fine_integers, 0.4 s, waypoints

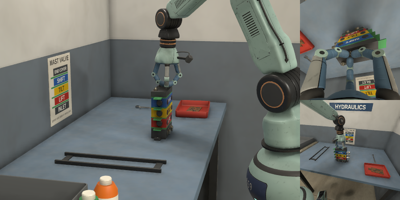R 231 -397 183, 2 -4 -100, 95 31 0, 7, tips 0 -11 132, 10 6 132, -11 6 132. Base. Camera 583 1232 505, -17 -96 -22, -98 17 0
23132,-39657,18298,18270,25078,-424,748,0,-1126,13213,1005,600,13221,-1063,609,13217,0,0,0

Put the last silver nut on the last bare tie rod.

23145,-39635,18291,27353,14639,-112,0,0,152,12229,-790,-402,11652,644,-482,11695,-9,6,0
